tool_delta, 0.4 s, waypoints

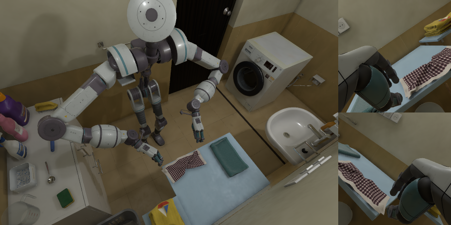R -1 1171 406, 44 83 -35, 67 -56 -48, 24, tips 21 36 153, 30 80 155, 6 80 154. L 286 1164 581, 13 87 -47, -25 49 83, 24, tips 21 -36 153, 30 -80 154, 6 -81 154. Base. Camera 2055, 5 82 57, 100 -6 0

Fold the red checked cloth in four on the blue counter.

R478498514512504483529t500483500i500516500m500516500 L500500500t500500500i500499500 B500500500
